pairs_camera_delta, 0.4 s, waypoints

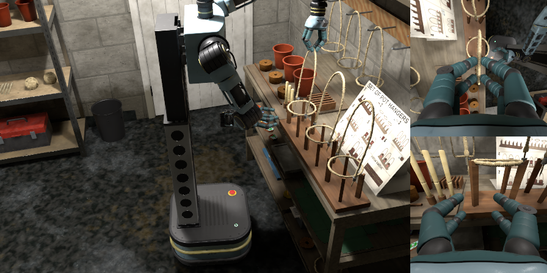R 320 -91 1986, 99 -6 11, 12 57 -81, 50, tips 19 -33 131, 19 33 131, -19 33 131, -19 -33 131. L 453 -373 1778, -4 92 39, -99 3 -16, 3, tips 19 10 130, 19 -9 131, -19 -9 131, -19 10 131. Base. Camera 1931, -7 -81 -59

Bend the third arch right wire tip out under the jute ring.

R: position x=+0 y=+0 z=+0 grip=+1 thumb thumb_x=+0 thumb_y=+0 thumb_z=+0 index index_x=+0 index_y=+0 index_z=+0 middle middle_x=+0 middle_y=+1 middle_z=+0 ring ring_x=+0 ring_y=+0 ring_z=+0 | L: position x=-14 y=+2 z=-24 rotation rx=+4.1 ry=+1.2 rz=-2.6 grip=-3 thumb thumb_x=+0 thumb_y=-2 thumb_z=-1 index index_x=+0 index_y=+5 index_z=-2 middle middle_x=+0 middle_y=+6 middle_z=-2 ring ring_x=+0 ring_y=-6 ring_z=-2 | base forward=+0 left=+0 turn_left=+0.0
